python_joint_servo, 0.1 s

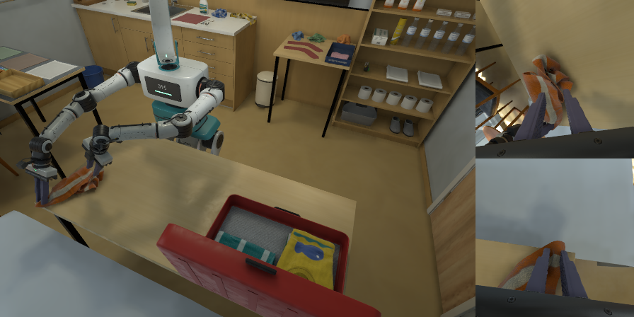R joints 81 19 -85 33 76 -57 16, 759 -271 19, 46 0 -89, 0 -100 0, 20. L joints 89 4 -85 56 101 -67 38, 582 -108 119, 9 -49 -87, 23 86 -46, 34. Torso joints 263. Base. Camera 1075 787 968, -68 -27 -69, -40 92 3
right.servo_j([1.411, 0.331, -1.482, 0.571, 1.330, -0.998, 0.285])
right.gripper.move(0.020)
left.servo_j([1.559, 0.070, -1.488, 0.984, 1.768, -1.176, 0.659])
left.gripper.move(0.034)
torso.move(0.263)
base.move(0.000, 0.000, 0.000)

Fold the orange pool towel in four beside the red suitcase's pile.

right.servo_j([1.407, 0.309, -1.480, 0.538, 1.334, -1.000, 0.272])
right.gripper.move(0.014)
left.servo_j([1.559, 0.068, -1.487, 0.980, 1.769, -1.177, 0.656])
